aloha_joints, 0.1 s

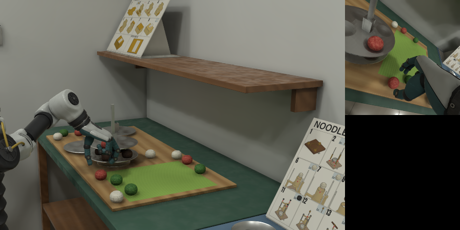R joints -21 27 130 -7 -85 60, 314 -371 77, 1 0 -100, 71 -71 0, 52, tips 15 13 125, 24 80 125, 6 80 125, -10 40 66, -21 39 60. Torso joints 388. Base. Camera -818 -1224 540, 86 45 -22, 47 -89 1
[-0.373, 0.467, 2.267, -0.123, -1.487, 1.043, 0.54, 0.015, 0.013, 0.125, 0.024, 0.080, 0.125, 0.006, 0.080, 0.125, -0.010, 0.040, 0.066, -0.021, 0.039, 0.060, 0.388, 0.000, 0.000, 0.000]

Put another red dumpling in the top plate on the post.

[-0.381, 0.401, 2.188, -0.173, -1.398, 1.018, 0.44, 0.015, 0.018, 0.125, 0.024, 0.075, 0.125, 0.006, 0.075, 0.125, -0.010, 0.041, 0.066, -0.021, 0.039, 0.059, 0.388, 0.000, 0.000, 0.000]
